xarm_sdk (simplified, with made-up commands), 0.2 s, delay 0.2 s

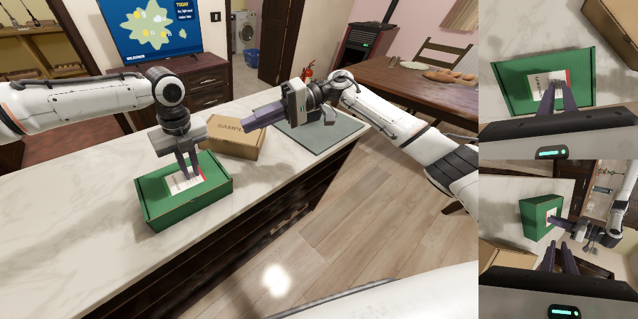R 536 -139 1063, 5 93 -36, -12 36 92, 14. L 503 38 946, 1 0 -100, 32 -95 0, 18. Base. Head -14 46. Camera 147 -20 1344, 68 -17 -72, -25 -97 0
right.set_servo_cartesian([536.4, -138.9, 1062.7, 111.1, 7.6, 179.7])
right.set_gripper_position(95)
left.set_servo_cartesian([503.4, 38.0, 946.3, 180.0, -0.5, 18.7])
left.set_gripper_position(117)
base.move(0.0, 0.0, 0.0)
head.move(-14.2, 45.8)

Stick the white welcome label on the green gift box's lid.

right.set_servo_cartesian([536.8, -138.9, 1062.4, 111.1, 7.5, 179.7])
right.set_gripper_position(361)
left.set_servo_cartesian([499.6, 51.1, 975.8, 180.0, -0.1, 18.7])
head.move(-14.0, 45.8)
